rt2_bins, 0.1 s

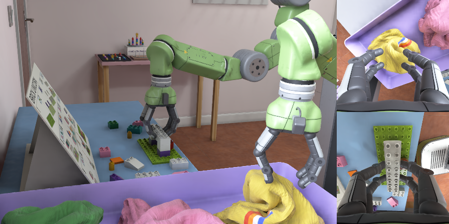R 508 -271 63, 1 -1 -100, -98 21 -2, 24, tips 18 -20 146, 18 21 145, -18 20 145, -18 -21 145. L 537 246 151, 1 0 -100, 71 -71 0, 42, tips 18 29 147, 18 -29 147, -18 -29 147, -18 29 147. Base. Camera 1063 673 460, -50 -81 -29, -85 52 3

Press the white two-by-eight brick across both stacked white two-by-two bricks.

0 128 128 128 128 128 128 235 128 128 128 128 128 128 128 128 128 128 128 128 128 128 128 128 128 128 170 128 128 128 128 128 128 128 128 128 128 128 128 128 128 128
